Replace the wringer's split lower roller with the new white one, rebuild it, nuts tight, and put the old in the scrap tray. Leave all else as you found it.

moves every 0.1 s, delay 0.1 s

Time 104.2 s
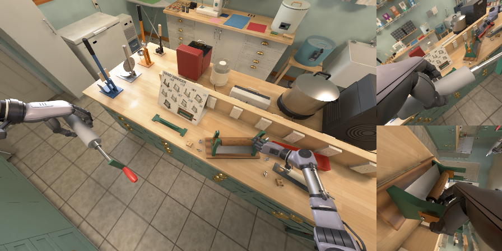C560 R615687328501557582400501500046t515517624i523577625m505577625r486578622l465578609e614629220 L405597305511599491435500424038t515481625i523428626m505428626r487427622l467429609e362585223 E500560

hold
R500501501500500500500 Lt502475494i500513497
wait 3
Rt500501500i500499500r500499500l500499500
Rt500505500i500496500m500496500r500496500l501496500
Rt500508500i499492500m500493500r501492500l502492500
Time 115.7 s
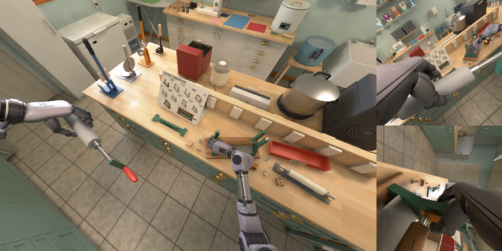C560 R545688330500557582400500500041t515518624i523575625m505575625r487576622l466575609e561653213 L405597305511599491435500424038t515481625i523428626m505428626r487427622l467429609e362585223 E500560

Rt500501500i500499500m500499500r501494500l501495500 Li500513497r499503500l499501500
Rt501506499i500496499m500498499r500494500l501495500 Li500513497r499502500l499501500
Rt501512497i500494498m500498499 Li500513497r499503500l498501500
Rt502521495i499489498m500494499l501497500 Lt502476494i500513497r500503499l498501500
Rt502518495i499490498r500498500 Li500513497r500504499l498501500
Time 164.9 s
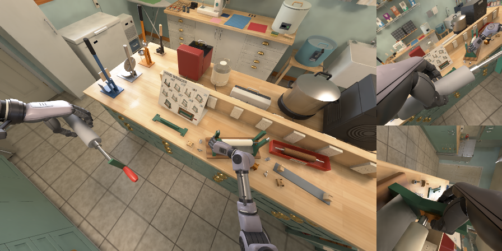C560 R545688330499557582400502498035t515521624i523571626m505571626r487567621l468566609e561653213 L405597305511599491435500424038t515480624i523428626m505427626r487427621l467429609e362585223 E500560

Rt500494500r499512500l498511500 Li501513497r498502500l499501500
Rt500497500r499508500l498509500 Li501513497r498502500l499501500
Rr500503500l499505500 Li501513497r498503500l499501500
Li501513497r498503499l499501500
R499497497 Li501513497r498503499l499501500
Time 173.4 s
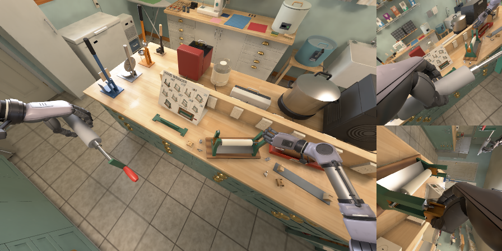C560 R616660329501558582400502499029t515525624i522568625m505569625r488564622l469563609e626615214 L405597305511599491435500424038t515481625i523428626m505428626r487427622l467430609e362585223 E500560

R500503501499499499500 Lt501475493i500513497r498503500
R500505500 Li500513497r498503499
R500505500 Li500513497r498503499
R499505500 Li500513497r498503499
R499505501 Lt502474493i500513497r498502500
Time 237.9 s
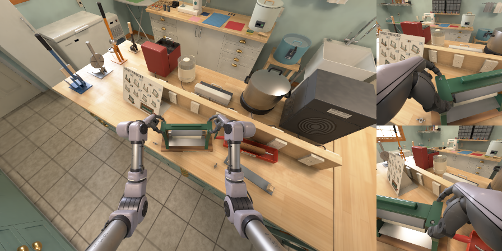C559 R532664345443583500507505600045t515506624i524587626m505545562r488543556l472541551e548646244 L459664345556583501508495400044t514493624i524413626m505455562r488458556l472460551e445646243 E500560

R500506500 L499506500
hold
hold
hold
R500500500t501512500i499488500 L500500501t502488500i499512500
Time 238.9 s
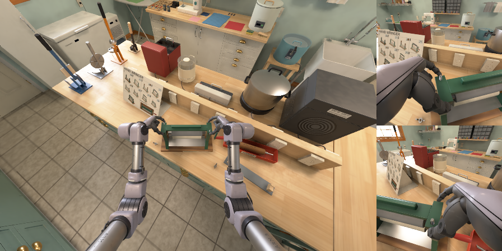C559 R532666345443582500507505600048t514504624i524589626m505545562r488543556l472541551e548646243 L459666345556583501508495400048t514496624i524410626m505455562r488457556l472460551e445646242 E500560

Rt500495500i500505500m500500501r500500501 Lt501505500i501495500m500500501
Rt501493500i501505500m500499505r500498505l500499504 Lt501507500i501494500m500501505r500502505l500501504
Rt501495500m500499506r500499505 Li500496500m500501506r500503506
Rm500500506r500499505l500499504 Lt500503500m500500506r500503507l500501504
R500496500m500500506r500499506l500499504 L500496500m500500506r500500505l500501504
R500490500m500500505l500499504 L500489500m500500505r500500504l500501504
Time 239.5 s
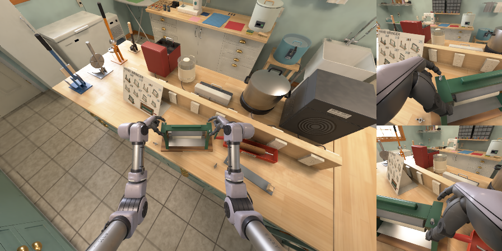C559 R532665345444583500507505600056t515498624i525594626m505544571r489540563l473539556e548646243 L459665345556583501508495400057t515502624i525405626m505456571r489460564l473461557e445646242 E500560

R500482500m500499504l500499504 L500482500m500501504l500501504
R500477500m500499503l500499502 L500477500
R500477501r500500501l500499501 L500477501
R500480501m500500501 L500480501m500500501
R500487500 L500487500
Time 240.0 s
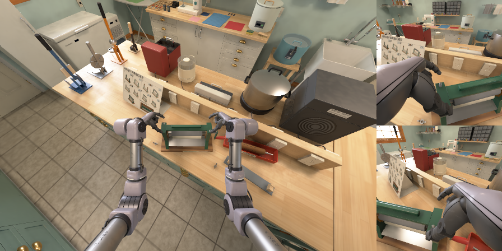C559 R532655345444583500507505600056t515498624i525594626m505543574r489540566l473538559e547644246 L459654345556583501509495400056t515502624i525405626m505457574r489460566l473462560e445645245 E500560

R500494500 L500494500
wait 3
Lm500500501
Lt500502500i500497500m500499511
Lt500506500i501493500m500487534
Lt500508499m500456547
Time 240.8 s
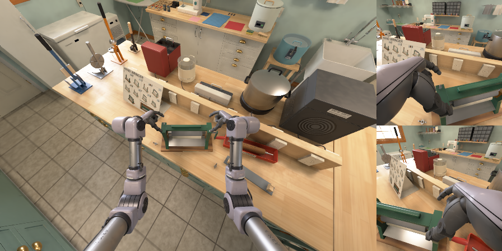C559 R532654345443583500507505600056t515498624i525594626m505543574r489540566l473538559e547644247 L459654345556583501508495400058t515503624i525404626m505457581r489460566l473462560e445644246 E500560

Lt500507499i501493499m500442539
Lt500504499m500456518
Li500497499m500476502
Lm500489499
hold
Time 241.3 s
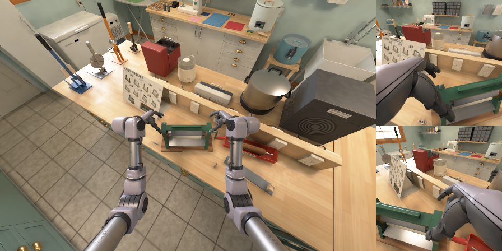C559 R532654345443583500507505600056t515498624i525594626m505543574r489540566l473538559e547644247 L459654345556583501508495400096t515512623i526396625m505399626r489460566l473462560e445644246 E500560

Ri500501500
Rt500498500i500504500m500501511
Rt500494500i501506500m500511532
Rt500491499i501508499m500539547
Rt500492498m500559538
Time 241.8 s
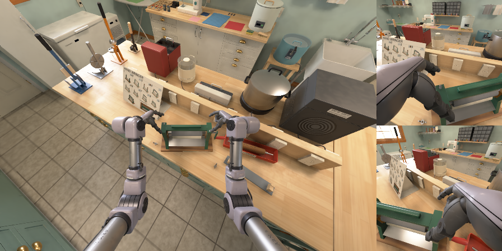C559 R532654345443583500507505600064t515494624i525600626m505547596r489540566l473538559e547644247 L459654345556583501508495400096t515512623i526395624m505394625r489460566l473462560e445644246 E500560

Rt500495499i500505499m500546520
Rm500527502
Rm500512500
hold
hold
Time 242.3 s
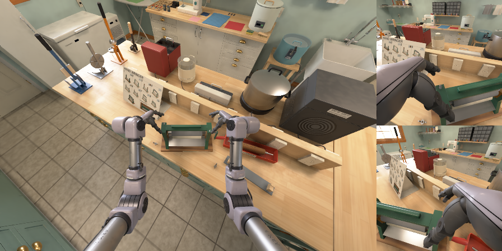C559 R532654345443583500507505600096t515487623i526606624m505604625r489540566l473538559e547644247 L459654345556583501508495400096t515512623i526395624m505394625r489460566l473462560e445644246 E500560

hold
R502500490501497498500t500508502i500497501m500496500 L495504499500501502500t500497501i500503501m500504500
R505500478503493497500t500512502i499493501m500492500 L490509498501502503500t500494501i499507501m500507500
R509500466504489495500t500514501i499490501m500490500 L486515497501503505500t500491501i499510501m500510500
R511500459504486494500t500512500i499490500m500489500 L483518497502504506500t500489501i499510500m500511500
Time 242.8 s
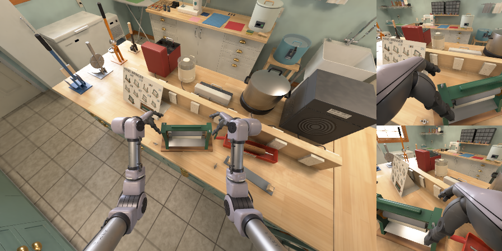C559 R534654339446584499500502600090t515496625i525600626m505601625r489540566l473538559e549647241 L456656345554584500506496400093t515508624i525400626m505399625r489460566l473462560e443645245 E500560

R511502455505484493500t500509500i499490500m500489500 L480523497502505508500t500489500i499510500m500511500
R511506455505483493500t500509500i499490500m500489500 L479528496502505509500t500489500i499510500m500511500
R510512459505482492500t500510500i499489500m500489500 L481531496503505510500t500490500i499511500m500511500
R509518464505482492500t500511500i499489500m500489500 L483534496503506510500t500490500i499510500m500511500
R507527470505482493500t500510500i499489500m500489500 L485535497502506510500t500489500i499510500m500511500
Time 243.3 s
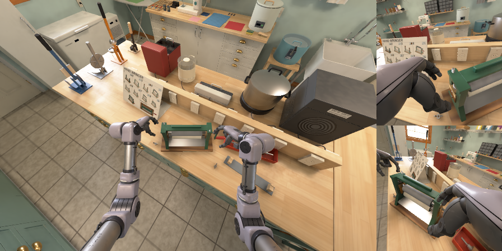C559 R541659315461592493468493594054t515513625i524582626m505583626r489540566l473538559e560652224 L444672343538592499496501400058t515490625i524418626m505417625r489460566l473462560e437647241 E500560

R506534476505482493500t500509500i499489500m500489500 L488535498502505510500t500490500i499510500m500511500
R504542482505482493500t500503499i500497499m500497499 L491537498503505510500t500491500i500505500m500505500
R502547486505482493500t500498500i500499500m500499500 L494538498503505510500t500497500i500505500m500504500
R502551489506483492500t499500500i500498500m500498500 L496539499503505510500t500497500m500502500
R502550490506483492500t500502500i500498500m500498500 L497537499503505509500t500498499i500504499
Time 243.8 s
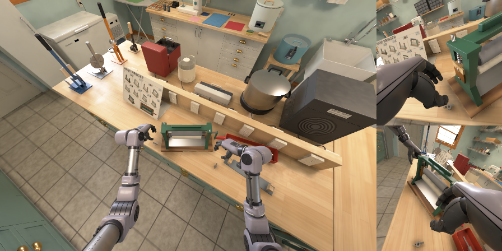C559 R543679306475596492441491580041t515519624i523575625m505575625r489540566l473538559e564654214 L439690342523597500487503401038t515480625i523427626m505427625r489460566l473462560e438648238 E500560

R501551489506483492500t501512498i500494499m500494498r500500498l500500499 L497537499502505509500t501493499i500505499m500505499r500499498l500500498
R501551490506483492500t500502500i500499500m500499500r500500501l500500501 L497535499502505509500t500499500i500499500m500501500r500500501l500501500
R501547491505484493500t500505499i500497500m500497500r500500499l500500499 L498530499502504508500i500498500r500500501
R501543491505486493500t499496501i500501501m500501501r500500501l500500501 L498526499502504507500m500498500l500500501
R501534493504489495500i500501500 L498520500502503505500
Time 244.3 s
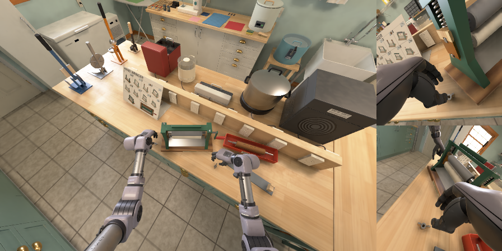C559 R544705301490599497419493558030t515525624i523570625m505570625r489540566l473538559e561654211 L437708341508600502477504403033t515477624i523429625m505430625r489460566l473463559e441648239 E500560

R501524495503492496500 L498514500501502503500m500499500
R501511498 L500507499
L500502500501500501500
hold
R500500500 L500500500
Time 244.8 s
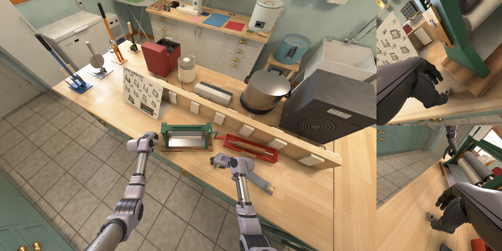C559 R545713299495600500413495550034t515523624i523572625m505571625r489540566l473538560e560654212 L437713341504600504475505403034t515478624i523429625m505429625r489460566l473462560e441647239 E500560

R500501500500499500500 L500501500
R500506499 L500504499499502500500
R500511499 L501508498499504500500
R499514500 L500512499
R500513500 L500515500
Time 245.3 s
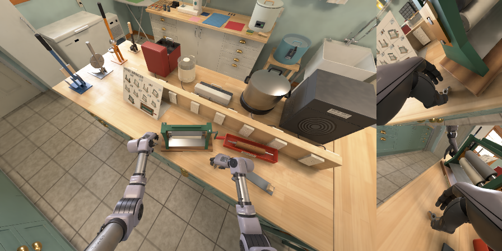C559 R545718299495600500413495549034t515523624i523572625m505571625r489540566l473538560e560654212 L437717341504600503471504404034t515478625i523429625m505429625r489460566l473462560e441647241 E500560

R500511500 L500513500
R500508500 L500510500
R500505501
L500502500
R500500500
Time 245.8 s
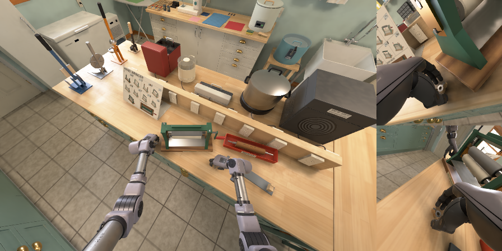C559 R545721299495600500413495549034t515523624i523572625m505571625r489540566l473538560e559654213 L437721341504600503471504404034t515478624i523429625m505429625r489460566l473462560e441646243 E500560

hold
hold
hold
Rt500504500i500497500m500497500 Lt500496500i500503500m500503500
Rt500506500i500496500m500495500 Lt500495500i500504500m500505500
Ri500496500 Lt500495500
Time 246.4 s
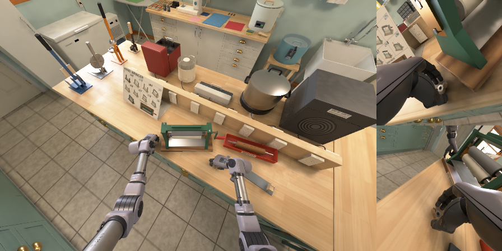C559 R545721299495600500413495549029t515525625i522569625m505569625r489540566l473538560e559654213 L437721341504600503471504404030t515476625i522431625m505431625r489460566l473462560e441646242 E500560

Rt500505500i500496500m500495500 Lt500495500i500504500m500505500
Rt500505500i500496500m500495500 Lt500495500i500504500m500505500
Ri500496500m500495500 Lt500495500i500504500m500505500
Rt500504500i500496500m500495500 Lt500494500i500504500m500505500
Rt500505500i500496500m500495500 Lt500494499i500504500m500505500
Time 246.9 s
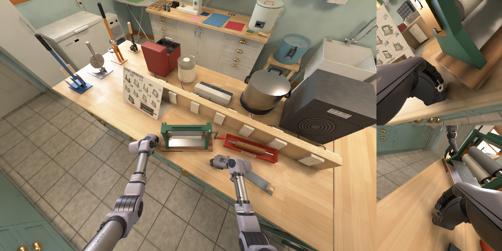C559 R545721299495600500413495549016t515532625i522564625m505561625r489540566l473538560e559654213 L437721341504600503471504404018t515471625i522436625m505438625r489460566l473462560e441646242 E500560

Rt500505500i500496500m500495500 Lt500494499i500504500m500505500
Rt501500500i500495500m500500499 Lt500494500i500504500m500505500
Rt500499499i500495500m500501499 Lt500499500i500504500m500500499
Rt500502499i500499500m500498499 Li500504500m500499499
Rt500510498i500499499m500495499r500500499l500500499 Lt500497499i500501500m500502499
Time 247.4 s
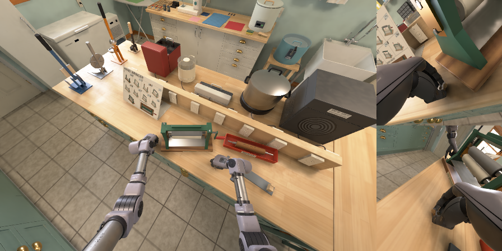C559 R545721299495600500413495549013t515532625i521558626m505561625r489540566l473538560e559654213 L437721341504600503472504404012t515468625i521441626m505440625r489460566l473462560e441646242 E500560

Rt501515496i500498498m500493498r500500497l500500497 Lt501491498i500502499m500506499r500500499l500500499
Rt501512497m500494498 Lt501485496i500504498m500508498r500500497l500500497
Rt501512497i500496499r500500497 Lt502482494i499506497m500509496
R500498500m500493497r500500497l500500498 L500498500r500500497
R500494500m500492497l500500498 L500494500t501484495r500500497l500500498
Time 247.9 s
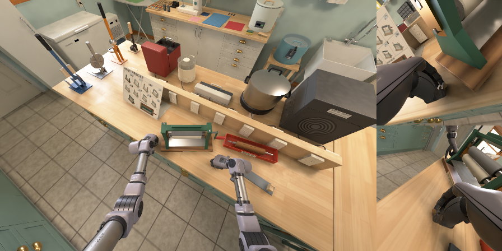C559 R545721299495600500413495549010t515535625i522559625m505560626r489540562l473538557e559654213 L437721341504600503471504404009t515466624i521442625m505441626r489460563l473462557e441646242 E500560

R500488500r500500497l500500498 L500487500i499507498l500500498
R500482500t501512496i500495498r500500497l500500498 L500480500r500500497l500500498
R500475501500499500500l500501498 L500472501500502500500r500500497l500500498
R499467503500498500500r500501497l500501498 L500463501500507500500
R498460506500498500500t501513496m500491496l500501498 L500457501500511500500i500506498m500509496r500499497l500499498
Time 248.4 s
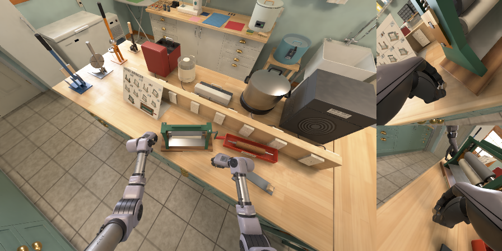C559 R545710300495600500412495548009t515535625i521559625m505560626r489540558l473538553e560654212 L437708341504600503467504406009t515466625i521442625m505441626r489460559l473462554e440648239 E500560

R497455509500497500500t501514495l500501498 L500455501500515500500
R496452511500495500500t501515495i500495499m500490496r500501499 L500454501499518499500
R495451512499495500500r500502499l500501499 L499453501499519499500r500499499l500499498
R495453513499495500500l500501499 L500454501500519500500
R495453516499495500500i500494498m500490495 L503454502500519500500
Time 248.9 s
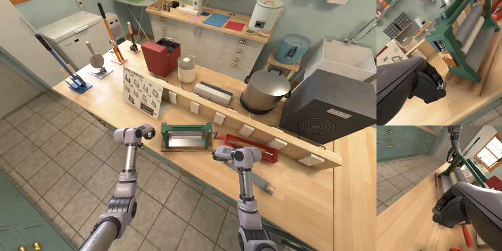C559 R542683306495600500409496540009t515535625i521559625m505560626r488543556l472540551e559653220 L437682341504600502438504422009t515466625i521442625m505441626r488458556l472461551e433645243 E500560

R493455520500495500500 L507458504499519499500r500498499l500499499
R491458525500495501500 L511460506499519499500
R489462529499495501500 L516463508499519500500
R488466534499495500500 L522466511499519500500
R486471538500495500500 L527470513499519499500
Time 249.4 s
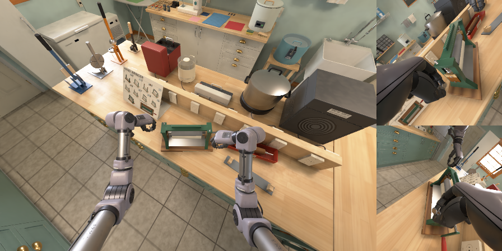C559 R538664319495600499406496533009t515535625i521559625m505560626r488543556l472540551e554647241 L444664344504600500417503444009t515466625i521442625m505441626r488457555l472460550e433637256 E500560

R485475541500495500500 L531473514500519499500
R486480540500496500500 L533478515500518500500
R487485536500497500500 L532482514500516500500
R490495527501497500500 L525492511499512500500
R494507515 L514506506499506500500
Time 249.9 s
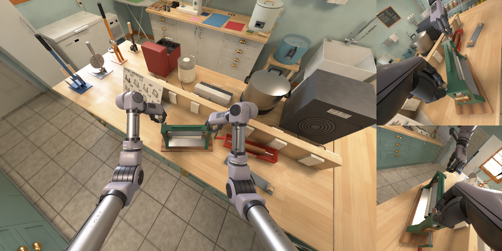C559 R530655339495600498403495525009t515535625i521559625m505560625r488543556l472540551e549634261 L460655351504600498404503473009t515466625i521442625m505441626r488457555l472460550e444625271 E500560

R498512504 L505512501500502500500
L501508499
R500502500
hold
hold
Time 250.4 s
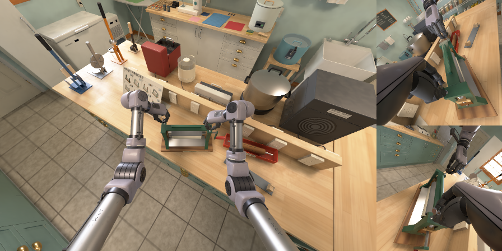C559 R530658339495600499403495525009t515535625i521559625m505560625r488543556l472540551e548634261 L461657351504600498404504473009t515466625i521442625m505441626r488457555l472460550e445624271 E500560

hold
R501502499 L499502500
R502505498t500514495i500495498m500489495 L498505500500501499500
R502506498 L498506499
R500506499500501500500 L499505500
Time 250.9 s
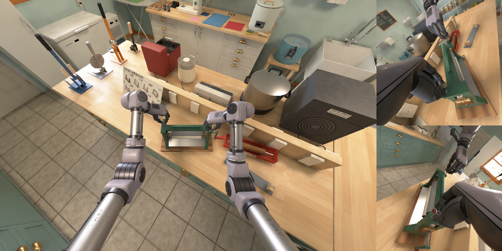C559 R530660338495600499403495525009t515535625i521558625m505559625r488543556l472540551e549635260 L460659351505600498404504474009t515466625i521442625m505441626r488457555l472460550e444625271 E500560

L500503500
hold
L500500500
hold
R500500501 L500501500
R500503501 L500504500
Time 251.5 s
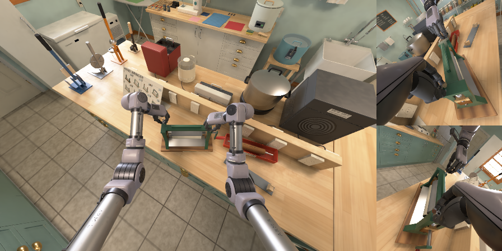C559 R530660338495600499403495526009t515535625i521558625m505559625r488543556l472540551e548635260 L460660351505600498404504474009t515466625i521442625m505441626r488457555l472460550e444625271 E500560

R500506500 L500506500
R500506500 L500505500
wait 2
Rt500511496i500497499m500492496 Lt501489497i500505499m500507497
Rt500504499i500499500m500497499 Lt500496499i500502499m500503499
Rt500499500i500501500m500501500 Lt500501500i500499500m500499500
hold
Rt500499500i500501500m500501500 Lt500501500i500499500m500499500
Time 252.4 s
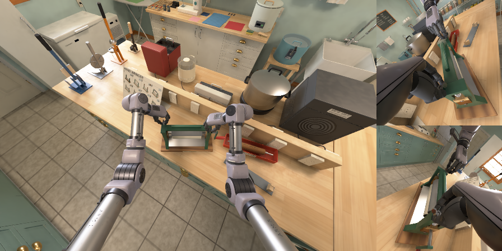C559 R530662338495600499403495526012t515533625i522559625m505561625r488543556l472540551e548636259 L461662351505600498404504474013t515468625i522440625m505440626r488457555l472460550e444625270 E500560

R500498500i500501500m500501500 L500498500i500499500m500499500
R500494500t500497500i500503500m500503500 L500494500t500503500i500497500m500497500
R500490500t500493500i501507500m500507500r500499503l500499502 L500490500t500507499i501493500m500493499r500501503l500501503
R499487501t500490500i501511501m500509500r500499505l500499504 L500487501500499500500t500509499i501490500m500491499r500501505l500501504
R498488501499501501500t500489500i501512501m500510500r500499505l500499505 L501488502500498499500t500510499i501489500m500490499r500501505l500501505
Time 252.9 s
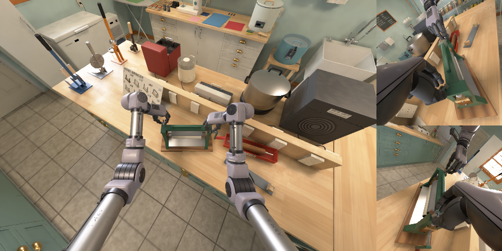C559 R530659339495600499403495526025t515527625i522566625m505567625r488542558l472539552e548635260 L460658351505600498404504473025t515474624i522434625m505433625r488457558l472461553e444625271 E500560

R497492501499503501500t500489500i501512501m500511500r500499505l500499505 L502492504500497499500t500510500i501489500m500489500r500501505l500501505
R497496501500504502500t500489500i501512500m500511500r500499505l500499504 L503496505500496498500t500510500i501489500m500489500r500501505l500501504
R496498502500504502500t500489500i501512500m500511500r500499504l500499504 L503498505500496498500t500511500i501488500m500489500r500501504l500501504
R497499502500504502500t500489500i501512500m500511500r500499503 L503498504500496498500t500512500i501488500m500489500r500501503
R496498502499505502500t500489500i501511500m500511500 L503498505500495498500t500512500i501488500m500489500r500501502
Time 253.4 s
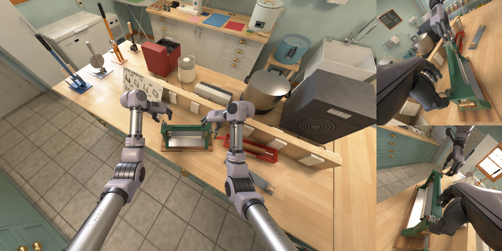C559 R528656340492600499406493532059t515510625i524585626m505584626r489541565l473538559e548635260 L462655354508600499406507467058t515489624i524416625m505417625r489459565l473462559e444624271 E500560

R497499501499505502500t500489500i501511500m500512500 L503499505500495498500t500512500i501489500m500489500
R496498502500504502500t500490500i501509500m500510500 L503499504500496498500t500510500i501490500m500490500
R496498502500504502500i500505500 L503498504500496498500t500507500i500495500m500493500
R496498502500504502500 L503498505500496498500
R497499502500504502500 L503498505500496498500
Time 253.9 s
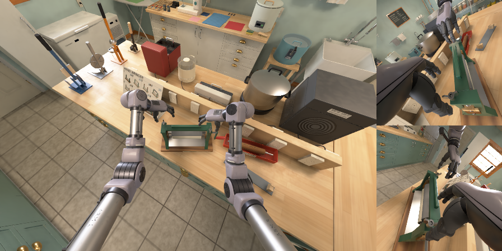C559 R526655340488599499409490540085t515497625i525597626m505597626r489540566l473538559e547636259 L464655356512599499409511460085t515503624i525403625m505403625r489460566l473462560e444624271 E500560

R496499502500505502500 L504499504500496498500
R496499502500505502500 L504499504499495498500
R496498502500504502500 L503499504499495498500
R496498502500504502500 L503498505500496498500
R497499501500504502500 L503499504500497498500
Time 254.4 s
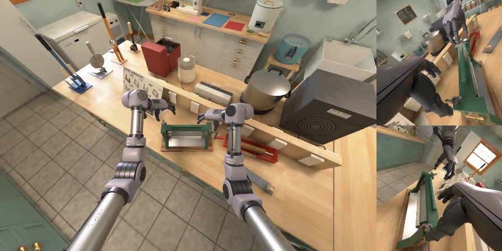C559 R524654342484599500413486548085t515497625i525597626m505597626r489540566l473538559e546636258 L466654359516599500413514452085t515503624i525404625m505403625r489460566l473462560e445624271 E500560

R497499501500503502500 L502499503500497498500
hold
L500500501
hold
hold
R500507500 L502506502500499500500
